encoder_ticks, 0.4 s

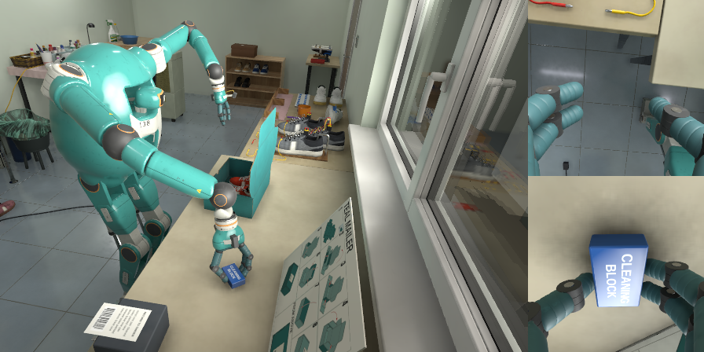R joints 73 44 -80 37 82 -60 -36, 634 -421 783, 20 -18 -96, 67 74 0, 38, tips 0 -26 145, 12 30 146, -12 28 146. L joints 94 111 -110 139 -106 56 -31, 299 390 915, 20 3 -98, 14 -99 0, 58, tips 0 38 145, 12 -37 146, -12 -38 146. Torso joints 485. Base. Camera 842 -1039 1476, -19 85 -49, 96 26 6
2876,2549,1140,2464,2980,1371,1637,38,0,-26,145,12,30,146,-12,28,146,3120,3309,800,3626,842,2688,1693,58,0,38,145,12,-37,146,-12,-38,146,485,0,0,2048

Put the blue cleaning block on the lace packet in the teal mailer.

2918,2676,1085,2821,2913,1306,1947,23,0,-20,144,12,29,146,-12,20,145,3120,3308,799,3625,842,2687,1693,58,0,38,145,12,-37,147,-12,-37,146,486,0,0,2048
